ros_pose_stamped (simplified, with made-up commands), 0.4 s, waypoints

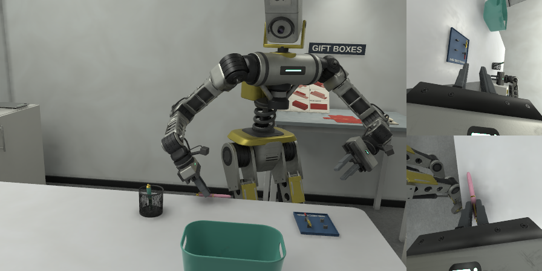R 167 -374 32, 27 50 -82, 88 -48 0, 11. L 416 -16 146, 10 -86 -50, -38 -50 78, 26. Base. Camera 1198 -893 528, -87 42 -25, 43 90 3
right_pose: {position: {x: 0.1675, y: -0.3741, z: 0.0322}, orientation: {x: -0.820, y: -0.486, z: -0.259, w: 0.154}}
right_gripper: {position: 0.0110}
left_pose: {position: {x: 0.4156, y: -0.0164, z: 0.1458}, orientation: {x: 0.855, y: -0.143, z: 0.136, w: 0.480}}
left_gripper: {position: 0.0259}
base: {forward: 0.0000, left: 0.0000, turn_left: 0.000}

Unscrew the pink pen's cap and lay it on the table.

right_pose: {position: {x: 0.2836, y: -0.2629, z: 0.0631}, orientation: {x: -0.723, y: -0.560, z: -0.306, w: 0.265}}
right_gripper: {position: 0.0003}
left_pose: {position: {x: 0.4153, y: -0.0187, z: 0.1447}, orientation: {x: 0.854, y: -0.147, z: 0.141, w: 0.480}}
